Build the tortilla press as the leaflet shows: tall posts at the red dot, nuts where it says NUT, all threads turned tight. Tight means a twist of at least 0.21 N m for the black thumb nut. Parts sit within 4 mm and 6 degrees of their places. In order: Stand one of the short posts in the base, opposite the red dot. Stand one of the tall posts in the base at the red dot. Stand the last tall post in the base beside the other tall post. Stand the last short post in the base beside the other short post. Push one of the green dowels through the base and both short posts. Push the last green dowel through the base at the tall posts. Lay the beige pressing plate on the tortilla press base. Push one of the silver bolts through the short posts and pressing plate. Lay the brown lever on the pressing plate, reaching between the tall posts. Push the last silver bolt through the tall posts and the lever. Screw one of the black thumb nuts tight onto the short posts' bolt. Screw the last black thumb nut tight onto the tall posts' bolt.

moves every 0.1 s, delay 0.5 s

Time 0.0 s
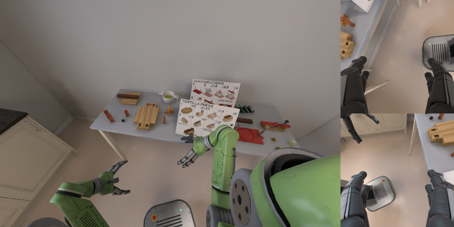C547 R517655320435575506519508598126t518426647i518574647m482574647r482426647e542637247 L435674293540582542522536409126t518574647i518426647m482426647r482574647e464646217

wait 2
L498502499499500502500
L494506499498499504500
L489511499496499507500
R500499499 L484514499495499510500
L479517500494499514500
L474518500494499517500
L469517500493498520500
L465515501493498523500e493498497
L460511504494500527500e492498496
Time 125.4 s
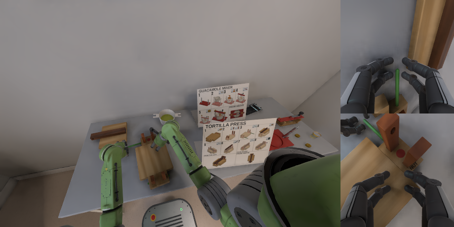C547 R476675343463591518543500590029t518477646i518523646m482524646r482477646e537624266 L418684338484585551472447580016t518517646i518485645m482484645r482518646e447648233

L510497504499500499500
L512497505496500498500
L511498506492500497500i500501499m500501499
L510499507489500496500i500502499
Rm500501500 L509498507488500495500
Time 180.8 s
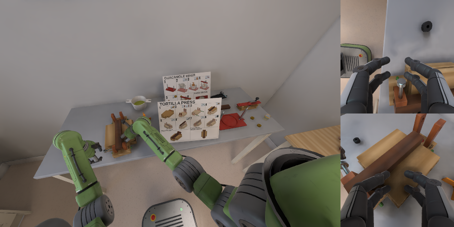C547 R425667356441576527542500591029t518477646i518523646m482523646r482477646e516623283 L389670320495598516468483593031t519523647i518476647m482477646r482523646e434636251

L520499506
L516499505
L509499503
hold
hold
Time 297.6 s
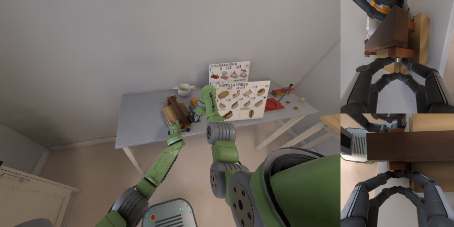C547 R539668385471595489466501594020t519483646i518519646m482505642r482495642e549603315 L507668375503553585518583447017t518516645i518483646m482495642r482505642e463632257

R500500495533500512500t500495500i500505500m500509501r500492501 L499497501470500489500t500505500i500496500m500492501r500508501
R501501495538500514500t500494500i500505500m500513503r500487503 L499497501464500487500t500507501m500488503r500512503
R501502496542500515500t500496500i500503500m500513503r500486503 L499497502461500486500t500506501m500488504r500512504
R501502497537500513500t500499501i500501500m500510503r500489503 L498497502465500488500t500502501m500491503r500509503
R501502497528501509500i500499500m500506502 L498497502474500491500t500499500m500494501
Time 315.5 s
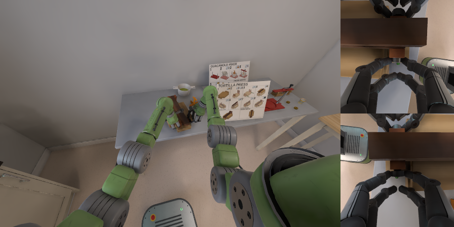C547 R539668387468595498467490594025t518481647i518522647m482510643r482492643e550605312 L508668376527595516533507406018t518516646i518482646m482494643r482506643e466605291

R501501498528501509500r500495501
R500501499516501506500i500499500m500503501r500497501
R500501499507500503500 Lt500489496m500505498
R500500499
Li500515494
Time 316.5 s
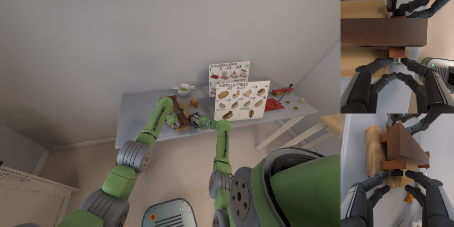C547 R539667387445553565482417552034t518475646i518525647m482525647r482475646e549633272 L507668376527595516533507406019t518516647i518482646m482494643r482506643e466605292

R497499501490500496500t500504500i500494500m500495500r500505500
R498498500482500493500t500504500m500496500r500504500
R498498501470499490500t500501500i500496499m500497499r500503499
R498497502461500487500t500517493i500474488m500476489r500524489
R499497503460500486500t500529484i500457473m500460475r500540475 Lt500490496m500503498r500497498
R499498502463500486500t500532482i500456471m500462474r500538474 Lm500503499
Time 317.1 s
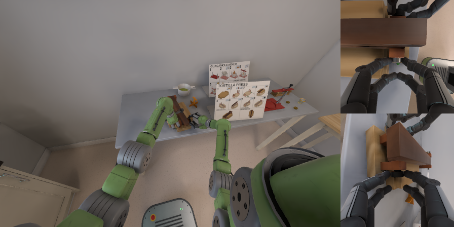C547 R538668387445556562481419556026t518479646i518521647m482520647r482480646e549633274 L507668376527595516533507406019t518516647i518482646m482494643r482506643e466605292

R499497501469500488500t500530484i500459475m500473483r500527483 Lr500496498
R499497500476500491500t500527486i500461478m500476486r500524486 Lt500489496i500516494m500505498r500495498
R499497499485500494500t500526488i500463480m500478488r500522488 Lt500488495i500517493m500506497r500494497
Rt500525488i500464481m500479488r500521488
Rt500523490i500466483m500480489r500519489 Lr500494498
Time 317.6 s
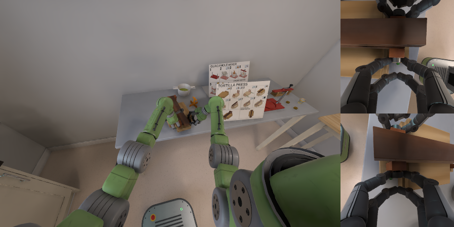C547 R538668388460590518469468590019t518482646i518517645m482505641r482495641e551617296 L507668376527595516533507406019t518516647i518482646m482494643r482507643e466605292

R500498498t500522490i500468484m500482490r500517490 Lr500494497
Rt500520492i500470486m500484492r500516492 Lt500487495i500518493m500506497r500493497
Rt500519492i500471487m500486493r500514493 L499499499
Rt500513495i500481492m500490495r500509495 Lt500488495
R499499499501500500500t500503499i500495499m500497499r500503499 Li500517493r500494497
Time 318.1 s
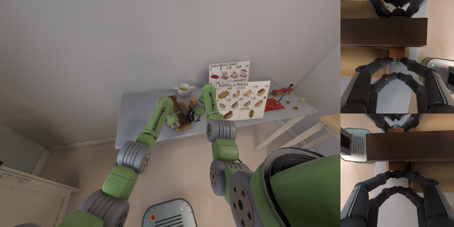C547 R538668387471595489467501594019t518482645i518518646m482505642r482495642e549601316 L508668376527595516533507406018t518516646i518482646m482494643r482506642e466605291

R499499498503500501500t500499500i500501500m500501500r500499500
R500499497509500504500t500499500i500501500
R500499497517500507500t500499499i500501499m500502499r500499499
R500500496527500509500t500498500i500502500m500502500r500498500
R501500495534500511500t500494500i500505500m500509502r500490502
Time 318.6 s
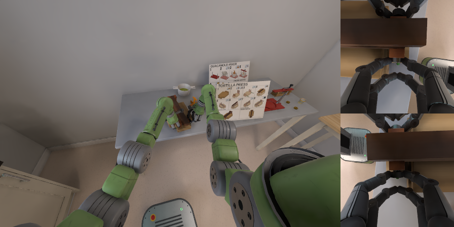C547 R538668387471595490467500594020t518482646i518518646m482506642r482494642e549601316 L508668376527595516533507406018t518516646i518482646m482494642r482506643e466605292

R500501494539500514500t500493500m500513503r500486503
R500501495541500515500t500496500m500513503r500486503
R501501497536500512500t500500501i500501500m500510502r500490502
R501501498527501509500m500506502r500494502
R500501499516501506500
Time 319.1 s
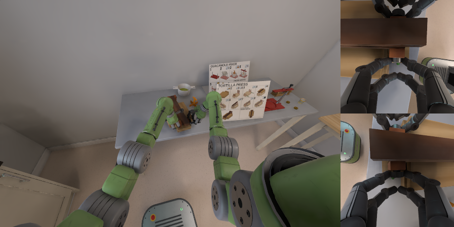C547 R538668387461590518469469590026t518479646i518521646m482509642r482492642e550611302 L507668376527595516533507406018t518516646i518482646m482494642r482506642e466605292

Rm500502501 Lt500487495i500518493r500493497
R500499499
hold
Rt500502500i500498500m500498500r500502500
Rt500506500i500495500m500495500r500505500
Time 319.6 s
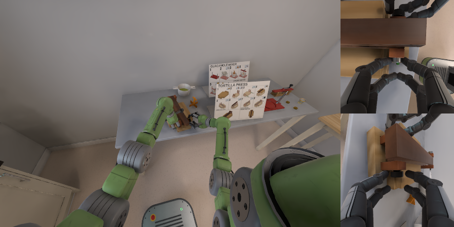C547 R538668387446556563481419556034t518475647i518525647m482523646r482476646e550631275 L507668376527595516533507406018t518516646i518482646m482494642r482506642e466605293

R499499499498499499500
R499499500493499497500t500506500i500495500m500495500r500505500
R499498501487500495500t500504500i500495500m500495500r500505500
R498498501475500491500t500511496i500485495m500485495r500515495
R498498502464500487500t500522489i500468484m500470484r500530485
R499497502460500486500t500526486i500462479m500467480r500533480
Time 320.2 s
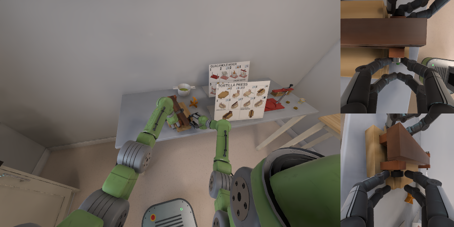C547 R539668387445554564482417553028t518478647i518522647m482522647r482478647e549632273 L507668376527595516533507406018t518516647i518482646m482494642r482506642e466605292

R499497502463500487500t500520490i500470485m500484491r500516491
R499497502467500488500t500515494i500477491m500492497r500508497
R498497501473500490500t500513495i500479492m500494498r500506498
R499498500480500492500i500480492m500494498r500505498
R499498499490500496500t500512495i500482493m500495498r500504498
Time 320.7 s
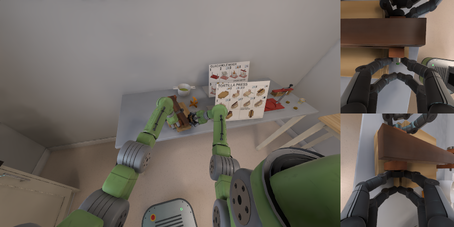C547 R538668388455582535471449581020t518483646i518519646m482505641r482494641e551623287 L507668376527595516533507406018t518516647i518482646m482494642r482506642e466605293

Rt500511496i500484494m500497499r500503499
Rt500510496i500485495m500498499r500502499
Ri500486495m500499499r500501499
Rt500510496
Lt500488496i500517494m500505498r500494498
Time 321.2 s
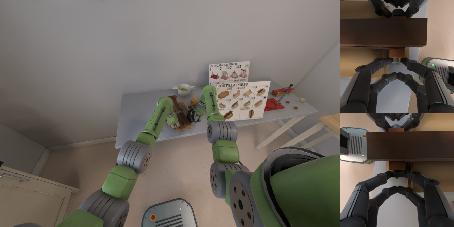C547 R539668387470595490467499594020t518483646i518519646m482506642r482494642e550601315 L508668376527595516533507406018t518516647i518482646m482494642r482506642e466605292

Rt500512495i500484494m500497499r500503499
Rt500510496i500486495
Rt500504498i500494498m500499499r500501499 Lt500489496i500516494m500504498r500496498
R500499498502500500500t500499500i500501500m500501500r500499500 Lt500491496i500514495m500502499r500498499
R500499498507500502500t500499500 Lt500492497i500512496m500501500r500499500
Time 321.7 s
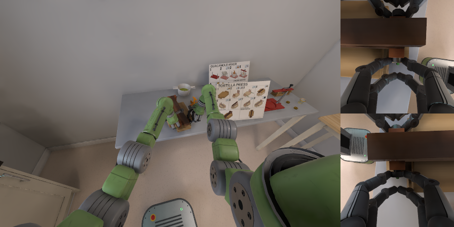C547 R539668387470595490467500594021t518482647i518519646m482507642r482493642e549600316 L508668376527595516533507406018t518516647i518482646m482494642r482506642e466605292

R500499497514500505500t500498500i500502500m500502500r500498500 Li500511496m500499500r500500499
R500500496523500508500t500498500i500502500m500503500r500497500 Li500512496m500501500r500499500
R500500495531500511500t500496500i500504500m500506501r500494501 Lr500499499
R500501495537500513500t500496500i500505500m500512503r500489503 Lt500491497i500513495m500503499r500497499
R500501496541500515500m500512504r500488504
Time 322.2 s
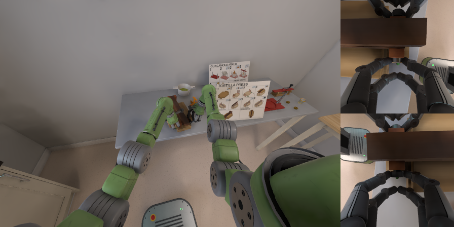C547 R539668387470595492467498594023t519481647i518520646m482507642r482492642e549600316 L508668376527595516533507406019t518516647i518482646m482494643r482507643e466605292

R500501496539500514500i500502500m500511503r500490503
R501501497531500511500i500499500m500507502r500493502 Li500512496m500502499r500498499
R501501498520501507500i500499500 Lt500492497i500511496m500501499r500499500
R500501499510501503500
hold
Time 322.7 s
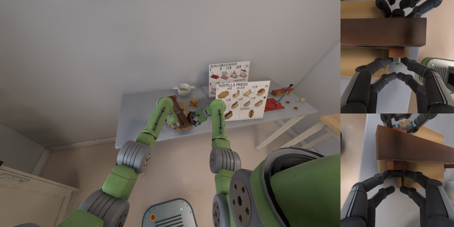C547 R538668387452576543473440575033t519476647i518525646m482518644r482483644e551622285 L507668376527595516533507406019t518517647i518482646m482493643r482507643e466605292

Rr500499500
Rm500501500
R499499499499500500500t500505500i500496500m500496500r500504500
R499498499498500500500
R498498499495500499500t500505500i500496500
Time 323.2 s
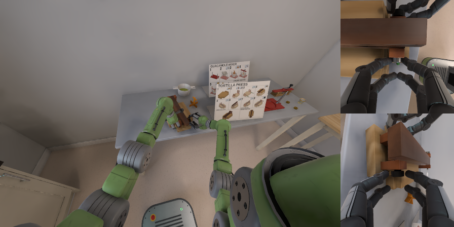C547 R539668387445553564481417553034t519475647i518525646m482524646r482476646e549631273 L507668376527595516533507406019t518517647i518482646m482493643r482507643e466605292

R498498499489500497500t500505500i500496500m500496500r500504500
R498498501480500493500i500496500m500496500r500504500
R498497502468499489500t500506498i500492498m500493498r500508498
R498497502461500487500t500520491i500471487m500473487r500527487 Lt500491497i500512496r500498499
R499497502462500486500t500531482i500457473m500460474r500540474
R499497502465500487500t500527485i500462478m500471482r500529482 Lt500491496m500503499
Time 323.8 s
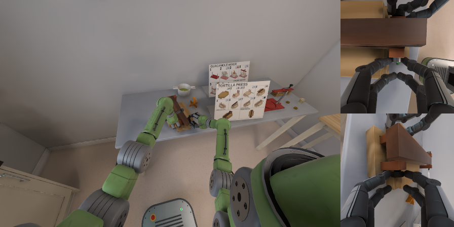C547 R538668387446557562481420557025t519480647i518521646m482521646r482479646e549630274 L507668376527595516533507406019t518517647i518482646m482493643r482507643e466605292

R499497501470500489500t500524489i500467484m500482491r500518491
R499497501477500491500t500521491i500470487m500486494r500515494 Lr500498499
R499497500486500495500t500520492i500472488m500487495r500513495 Lt500490496i500515494m500504498r500496498
Rt500518493i500474490m500489495r500511495 Lt500487495i500518492m500507496r500492496
Rt500516493i500478491m500492496r500508496 Li500520492m500508496
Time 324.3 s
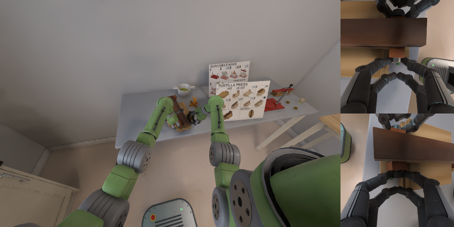C547 R538668387460590517469470590019t518483646i518519645m482505640r482495640e551614297 L507668376527595516533507406019t518516647i518481646m482493643r482507643e466605292

Rt500513495i500482494m500496498r500504498 Lt500486495m500509496r500491496
Rt500510496i500487495m500500501r500499500 Lt500485494i500521492r500491496
Rt500507498i500490497m500501501r500499501 Li500520492
R500498499501500500500t500503499i500495499r500501500 Lt500487494i500519492m500508496r500492496
R500498498502500500500t500499500i500499500m500499499 Lt500488495i500518493m500507497r500494497
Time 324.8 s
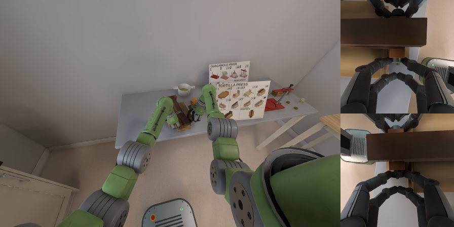C547 R538668387470595489468500595020t519483647i518519646m482506642r482495642e550599316 L508668376527595516533507406018t518516646i518482646m482494642r482506643e466605292

R500499498507500502500i500501500m500500499r500500499 Lm500506497
R500500497514500505500t500499499i500501499m500501499r500499499
R500500496522500508500t500499500i500502500m500502500r500498500
R500500495529500510500t500496500i500504500m500505501r500495501
R500500495534500512500t500493500i500506500m500512503r500487503
R500501495539500514500t500495500m500513503r500486503
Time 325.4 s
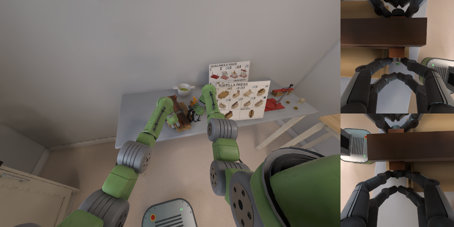C547 R539668387470595492468498595023t519481647i518520647m482507643r482493643e550601314 L508668376527595516533507406018t518516646i518482646m482494642r482506643e466605292

R500502496539500514500t500498500i500503500m500511503r500488503
R501502497533500511500i500499500m500507502r500493502
R501501498523501508500m500504501r500496501
R500500499511501504500
hold
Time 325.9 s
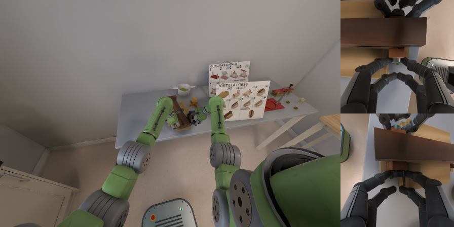C547 R538668387456585529471456585031t519477647i518524647m482512644r482488643e551616292 L507668376527595516533507406018t518516646i518482646m482494642r482506643e466605292

R499499499501500500500m500501500r500499500
R499500498
hold
Rt500504500i500496500m500496500r500504500
R499499499499500500500t500506500i500495500m500495500r500505500
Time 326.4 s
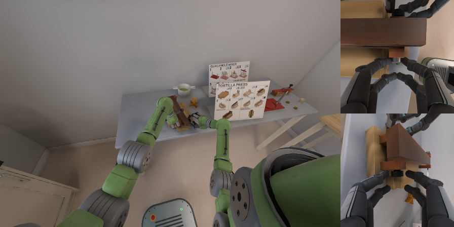C547 R539667387445554564482417553034t519475647i518525646m482524647r482476647e549629273 L507668376527595516533507406018t518516646i518482646m482494642r482506643e466605292

R498499500497499499500m500495500
R498498500491499497500t500505500i500495500m500495500r500505500
R498498500482500494500i500495500m500496500r500504500
R498497501470500489500t500510496i500486495m500487495r500513495
R498497502462500486500t500523489i500469485m500470485r500530485
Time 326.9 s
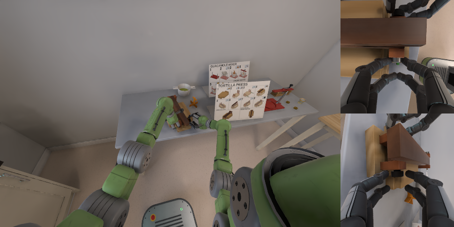C547 R539668387445553564482417553033t519476647i518525646m482524647r482476647e549629273 L507668376527595516533507406018t518516646i518482646m482494642r482506643e466605292

R499497503461500486500i500469484m500472485
R499498502464500487500t500515494i500479492m500491496r500509496
R499497501469500489500t500510496i500485495m500499500r500501500
R499497500475500491500i500484494m500498499r500502499
R499498500484500494500t500511496r500503499
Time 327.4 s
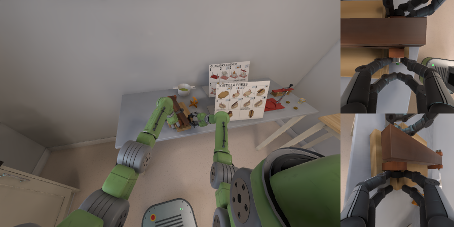C547 R538668388450572548475435572022t519482647i518520647m482516646r482484646e550623283 L507668376527595516533507406018t518516646i518481646m482494642r482506643e466605293

Rt500512495m500496498
R500498498499500499500t500513495i500482493m500495498r500505498
Rr500506497
hold
Rr500505498
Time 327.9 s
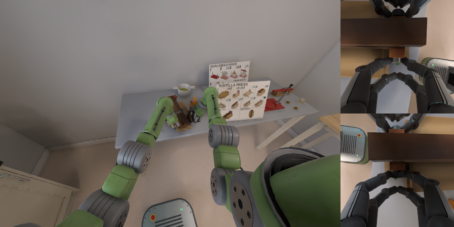C547 R538668387468594495467493594020t519483646i518519646m482506642r482493642e550601313 L508668376527595516533507406018t518516646i518481646m482494642r482506643e466605292

Rt500512495i500484494r500504498
R499498499501500500500t500506498i500492498m500498499r500502499 Lt500488496i501518493
R499498499502500500500t500499500i500500501m500501500r500500499 Li501518493
R500499498506500502500i500501500r500499500 Li501518493
R500499497512500504500t500499500i500501500m500502500r500498500 Lt500489496i501517493m500505498r500495498
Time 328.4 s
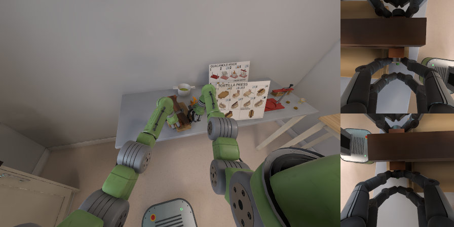C547 R538668387470595489467500594020t519482646i518519646m482506642r482494642e549598317 L508668376527595516533507406018t518516646i518482646m482494642r482506643e466605292

R500500496520500507500t500498499i500502499m500502500r500498500 Li501516494m500504498r500496498
R500500496528500510500t500497499i500503499m500503500r500497500 Lt500490496i501514495m500503499r500497499
R500501495533500512500t500494500i500506500m500511503r500489503 Lt500491496i502513495m500502499r500498499
R500501495538500514500t500496501m500513504r500487504 Lt500492497i502512496m500501500r500499500
R500501496540500515500m500512504r500488504 Li502512496
R501501497534501512500i500501500m500508502r500492502 Lt500490496i502514495m500503499r500496499
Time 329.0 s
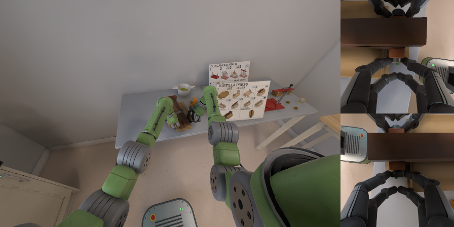C547 R538668387466594502467487594025t519480647i518521647m482508642r482492642e550605306 L508668376527595516533506406018t518516647i518482646m482494643r482506643e466605292

R501501498525501508500i500499500r500495501 Lt500489496i502514495m500504498r500496498
R501501499514501505500m500503500 Li502514495
Lt500490496i502514495
Li502513495m500503499r500498499
R499499498 Li502513495
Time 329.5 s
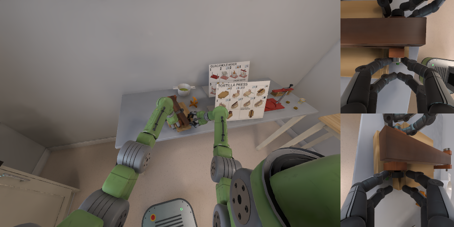C547 R538668387449570549475433570035t519475647i518526646m482520646r482480645e550622281 L507668376527595516533507406019t518517647i518482646m482493643r482507643e466605292

Rt500504499i500498500m500498500r500502500 Li502514495r500497499
R499499499500499499500t500506499i500496500m500496500r500504500 Lt500489496i502514495m500504498r500496498
R498499499498499498500i500496500 Li502515495
R498498499492499497500t500505500i500496500m500496500r500504500 Li502515495
R498497500484500494500t500504500i500496500m500496500r500504500 Li502514494
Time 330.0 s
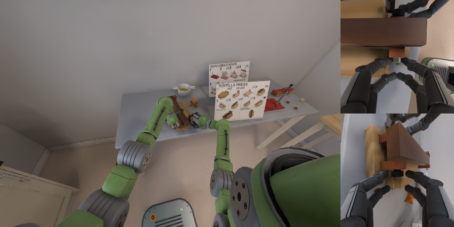C547 R539668387445553564482417553035t519475647i518525646m482525646r482476646e550628273 L507668376527595516533507406019t518516647i518482646m482493643r482506643e466605292

R498497501472500490500i500501500m500496500r500504500 Lt500490496i502514494
R498497502463500487500t500507498i500489497m500490497r500510497 Li502514495
R499497503461500486500t500520491i500469486m500472487r500528487 Li502514495
R499497503463500487500t500527486i500460478m500465479r500535479 Lt500489496i502515494m500504498
R499497501468500488500t500521489i500469485m500480489r500519489 Li502516494m500505498r500495498
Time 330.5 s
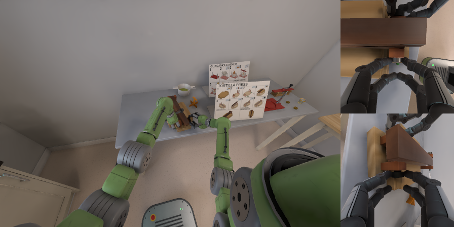C547 R538668387446559559479422559024t519481646i518522646m482521646r482480646e550627275 L507668376527595516533507406019t518516647i518482646m482494643r482506643e466605292

R499497500475500490500t500519491i500472488m500487494r500513494 Li502516494
R499497500483500493500t500518493i500474490m500489496r500511496 Li502516494
R499497499492500497500 Li502516494
R500497499498500499500t499517493i500475489m500489495r500510495 Li502516494
R500498498t499515494i500478491m500492496r500507496 Li502516494m500504498
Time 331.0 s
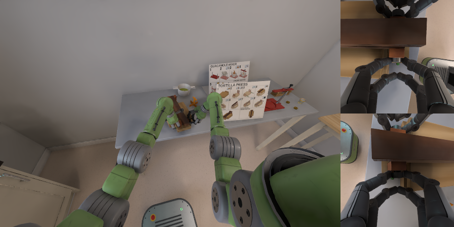C547 R538668387463592509468477592020t519483646i518519646m482505641r482495641e551608301 L508668376527595516533507406019t518516647i518481646m482494643r482506643e466605292

Rt500511496i500482494m500497499r500503499 Li502515494r500496498
Rt500509497i500486495m500499500r500500501e499525501 Li502515494
Rt500508497i500488496m500502501r500498501 Li502515494
R499499499t500505498i500493498m500501500r500499500 Li502515494
R499499499501500500500t500501500i500499500m500499500r500501499 Li502515494
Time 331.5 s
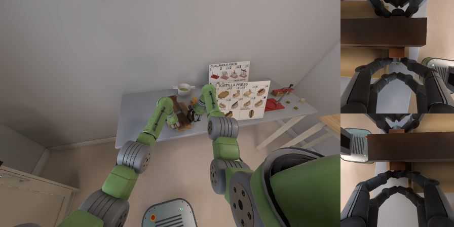C547 R538668387470595489467500594020t519483646i518520646m482506642r482495642e549597317 L508668376527595516533507406019t518516647i518482646m482494643r482506643e466605292

R500499498505500501500t500499500i500501500m500499499r500501499 Li502515494
R500499497511500504500t500499500i500501500m500500499r500499500 Li502515495
R500500497519500507500t500498500i500502500m500502500r500498500 Li502515495
R500500496526500509500t500498500i500502500m500503500r500497500 Li503515495
R500500495532500511500t500494500i500506500m500512502r500489502 Li503515495
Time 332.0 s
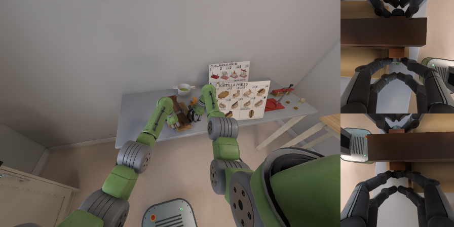C547 R538668387470595490467500594022t519482647i518520647m482508643r482492643e549597316 L508668376527595516533507406019t518516647i518482646m482494643r482506643e466605292

R500500495537500513500i500504500m500513503r500487503 Li503515495
R500501496541500515500i500502500m500513503r500488503 Li503515495
R501501496536500513500i500499500m500508502r500492502 Li503515495
R501502497527501509500m500505501r500495501 Lt500490496i503514495m500503499
R500501499516501505500 Li503514495r500497499
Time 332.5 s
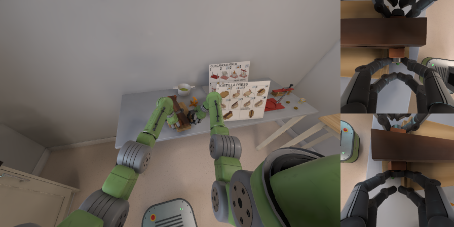C547 R538668387461590519468467589028t519479647i518523647m482509643r482490643e550607301 L507668376527595516533507406019t518516647i518482646m482494643r482506643e466605292

Re500529495 Li503514495
Li503514495
Li503514495
Rt500503499i500498499m500499500r500501500 Li503514495
R500499499499500500500t500506499i500494499m500496500r500504500 Li503514495
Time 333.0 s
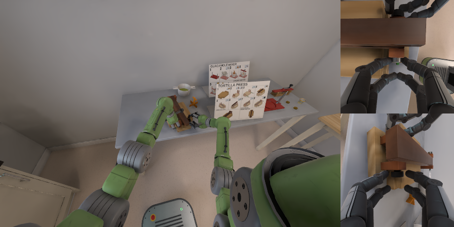C547 R538668387446556563480419555035t519475647i518525647m482524646r482476646e550625275 L507668376527595516533507406019t518516647i518481646m482494643r482506643e466605293

R500499500498500500500t500506500i500494500 Li503514495
R499498500493500498500m500496500r500504500 Li503514495
R498498500486500496500t500504500i500496500m500496500r500504500 Li503514495
R498498501474499492500t500501500i500501500m500496501r500504501 Li503514495
R498497502464499488500t500512495i500482493m500485494r500516494 Li503514495
R499497502461500486500t500526487i500462480m500467482r500534481 Li503514495
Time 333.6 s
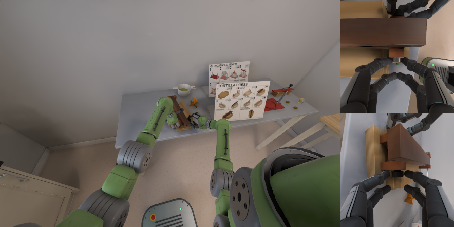C547 R539668387445554564481418553028t519478646i518522646m482523646r482477646e549626273 L507668376527595516533507406019t518516647i518481646m482494643r482507643e466605292

R499497502464500486500t500533481i500454470m500460472r500540472 Li503514494
R498497501468500488500t500528485i500460477m500476485r500523485 Li503514494
R499497501473500490500t500526487i500463480m500480489r500520489 Li503515494
R499496500480500492500t500524489i500465482m500482491r500518491 Li503515495m500504498r500496498
R499496500489500495500t500523490i500466483m500483492r500517492 Lt500489496i503516495m500505498r500495498
